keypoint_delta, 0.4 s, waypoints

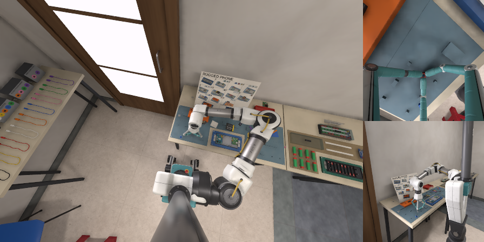R 85 966 262, 0 100 -1, -11 -1 -99, 9, tips 0 -9 167, 10 6 168, -10 5 168. Base. Camera 950, 0 93 36, 100 0 0

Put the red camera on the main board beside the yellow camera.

R503479499500500497500500506t500501500i498499499m502499499 B500500500
